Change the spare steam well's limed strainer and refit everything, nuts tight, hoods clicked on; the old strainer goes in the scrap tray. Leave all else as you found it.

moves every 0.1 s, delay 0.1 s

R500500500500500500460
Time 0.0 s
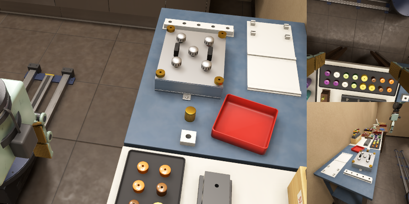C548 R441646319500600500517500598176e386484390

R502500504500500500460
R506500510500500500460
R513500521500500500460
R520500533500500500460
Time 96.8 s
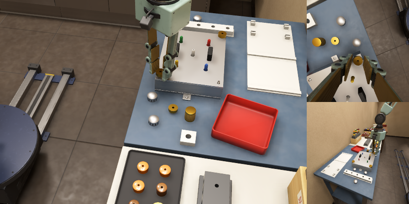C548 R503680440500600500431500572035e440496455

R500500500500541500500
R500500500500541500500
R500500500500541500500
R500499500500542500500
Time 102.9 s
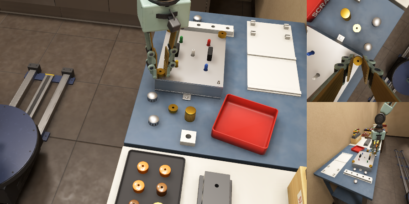C548 R503680440500600500404500472025e440496455

R500497500500459500500
R500497500500458500500
R500497500500458500500
R500497500500469500500
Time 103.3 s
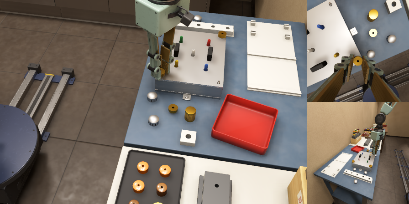C548 R503680440500600500443500418025e440496455

R500497500500486500500
hold
hold
R500498500500500500510
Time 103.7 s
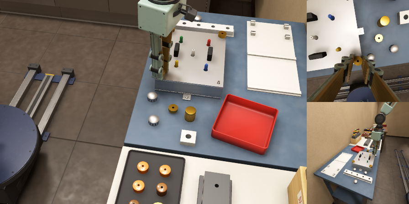C548 R503680440500600500454500411025e439496455

R500499500500503500500
R500500500500517500500
R500500500500532500500
R500500500500540500500
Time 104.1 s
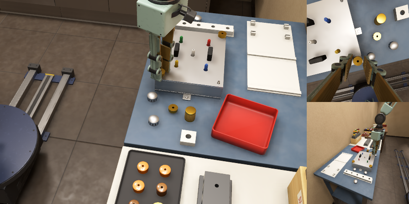C548 R503680440500600500440500420035e440496455

R500500500500542500500
R500500500500541500500
R500500500500541500500
R500500500500541500500
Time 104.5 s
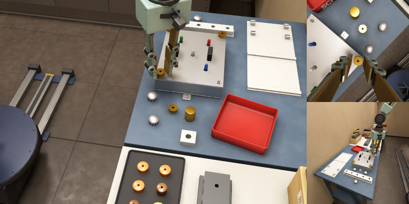C548 R503679440500600500405500468035e440496455

R500500500500541500500
R500500500500541500500
R500500500500542500500
R500500500500542500500
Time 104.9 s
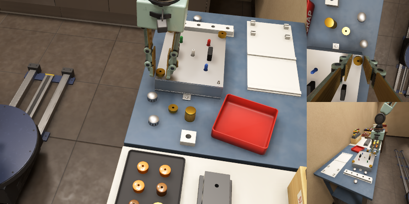C548 R503679440500600500404500527035e440496455

R500500500500541500500
R500500500500541500500
R500500500500541500500
R500500500500541500500
